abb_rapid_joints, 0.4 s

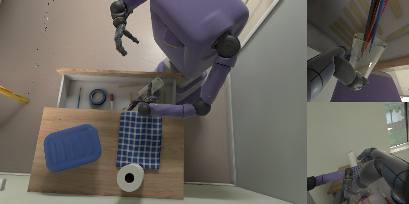R joints 47 27 -26 128 -115 62 -119, 425 -31 260, -14 88 -46, 91 30 28, 83, tips 17 -11 104, 26 92 107, 7 92 107. L joints 62 31 -66 77 -67 106 -70, 401 123 3, -66 -74 -8, 29 -36 89, 54, tips 17 -7 106, 26 -76 107, 7 -76 107. Torso joints 374. Camera 653 462 1143, -17 -22 -96, -81 59 0
T_ROB_R: MoveAbsJ [47.1,26.9,-25.5,128.4,-114.5,62.0,-118.7], vmax, fine, tool0;
T_ROB_R: g_MoveTo 82.6;
T_ROB_R: Set_thumb [16.7,-10.8,104.2];
T_ROB_R: Set_index [26.3,91.7,106.6];
T_ROB_R: Set_middle [7.2,91.7,106.6];
T_ROB_L: MoveAbsJ [61.9,31.1,-65.9,76.6,-67.5,106.5,-70.0], vmax, fine, tool0;
T_ROB_L: g_MoveTo 53.9;
T_ROB_L: Set_thumb [17.2,-6.9,105.7];
T_ROB_L: Set_index [26.3,-76.5,106.6];
T_ROB_L: Set_middle [7.2,-76.5,106.6];
Set_torso [373.9];

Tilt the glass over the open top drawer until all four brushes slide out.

T_ROB_R: MoveAbsJ [47.1,26.9,-25.5,128.5,-114.5,62.1,-118.6], vmax, fine, tool0;
T_ROB_L: MoveAbsJ [64.2,32.6,-71.0,75.5,-58.3,106.7,-67.9], vmax, fine, tool0;
T_ROB_L: g_MoveTo 39.2;
T_ROB_L: Set_thumb [18.0,-34.4,100.9];
T_ROB_L: Set_index [26.3,-55.4,102.5];
T_ROB_L: Set_middle [7.2,-64.5,105.5];
